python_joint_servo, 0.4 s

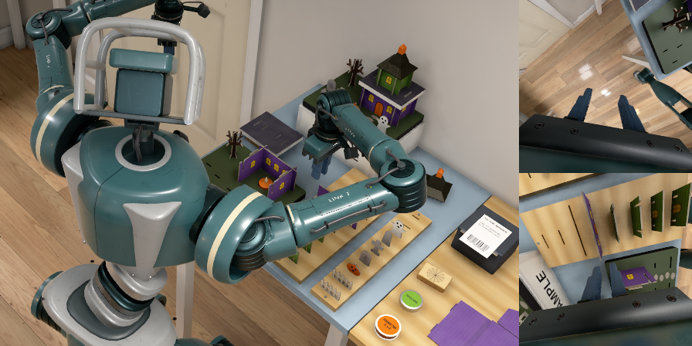R joints 109 39 -109 102 -77 80 -22, 460 -163 109, 0 1 -100, -99 15 0, 16. L joints 96 57 -77 94 95 -108 -16, 470 314 198, -1 -1 -100, -82 -57 1, 48. Torso joints 328. Base. Camera -681 -666 1320, 61 36 -71, 58 -81 9
right.servo_j([1.901, 0.677, -1.910, 1.775, -1.338, 1.393, -0.390])
right.gripper.move(0.016)
left.servo_j([1.672, 0.987, -1.336, 1.639, 1.661, -1.884, -0.287])
left.gripper.move(0.048)
torso.move(0.328)
base.move(0.000, 0.000, 0.000)

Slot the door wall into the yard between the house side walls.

right.servo_j([1.871, 0.840, -1.953, 1.808, -1.407, 1.374, -0.509])
left.servo_j([1.673, 0.987, -1.336, 1.638, 1.661, -1.885, -0.287])
